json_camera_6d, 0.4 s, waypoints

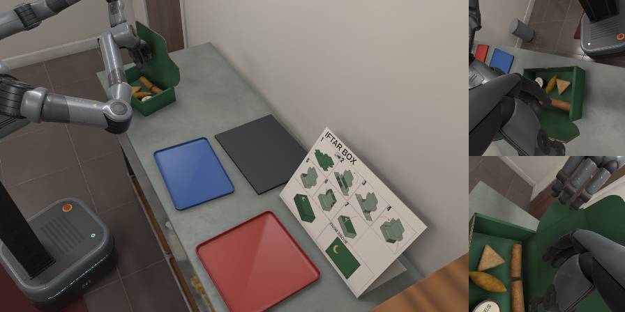R -381 -380 1676, 22 68 70, -10 -70 71, 61, tips 17 8 124, 27 85 125, 6 86 125, -16 85 121. L -469 -533 1735, 27 40 88, -5 -90 43, 60, tips 16 -8 123, 27 -84 125, 6 -85 124, -16 -85 121. Base. Camera 1128, 0 -69 -73
{"right": {"position": [-0.381, -0.380, 1.676], "rotation": [-0.970, 0.227, 0.090, -0.097, -0.697, 0.711], "gripper": 0.061, "thumb": [0.017, 0.008, 0.124], "index": [0.027, 0.085, 0.125], "middle": [0.006, 0.086, 0.125], "ring": [-0.016, 0.085, 0.121]}, "left": {"position": [-0.469, -0.533, 1.735], "rotation": [-0.963, 0.159, 0.219, -0.052, -0.903, 0.426], "gripper": 0.060, "thumb": [0.016, -0.008, 0.123], "index": [0.027, -0.084, 0.125], "middle": [0.006, -0.085, 0.124], "ring": [-0.016, -0.085, 0.121]}, "base": [0.000, 0.000, 0.000]}

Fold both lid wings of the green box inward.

{"right": {"position": [-0.358, -0.380, 1.660], "rotation": [-0.884, 0.461, -0.070, -0.374, -0.612, 0.697], "gripper": 0.061, "thumb": [0.017, 0.008, 0.124], "index": [0.027, 0.085, 0.125], "middle": [0.006, 0.086, 0.125], "ring": [-0.016, 0.085, 0.121]}, "left": {"position": [-0.453, -0.535, 1.728], "rotation": [-0.938, 0.024, 0.346, 0.112, -0.923, 0.368], "gripper": 0.060, "thumb": [0.017, -0.008, 0.123], "index": [0.027, -0.085, 0.125], "middle": [0.006, -0.085, 0.124], "ring": [-0.016, -0.086, 0.121]}, "base": [0.000, 0.000, 0.000]}
